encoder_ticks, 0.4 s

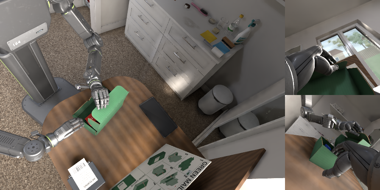R joints 33 44 -43 79 129 -59 -88, 511 -150 56, 11 59 -80, 13 79 60, 61, tips 13 2 104, 17 76 105, 3 77 106, -11 76 102, -23 77 91. L joints 32 18 -51 97 -86 -20 126, 585 -56 223, 75 -62 -24, -28 2 -96, 3, tips 16 -32 103, 18 -50 106, 3 -47 104, -11 -46 103, -24 -45 93. Torso joints 733. Base. Camera 787 -272 888, -11 51 -86, 81 55 22
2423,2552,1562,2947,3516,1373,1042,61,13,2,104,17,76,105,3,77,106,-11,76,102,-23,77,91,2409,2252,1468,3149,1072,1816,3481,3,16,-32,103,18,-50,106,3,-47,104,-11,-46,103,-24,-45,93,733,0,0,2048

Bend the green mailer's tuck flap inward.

2426,2551,1552,2940,3504,1374,1046,46,13,2,104,18,67,106,4,60,103,-11,75,102,-23,77,91,2380,2256,1465,3168,1205,1814,3373,25,13,-21,104,18,-57,106,3,-57,104,-11,-58,101,-23,-60,91,732,0,0,2048
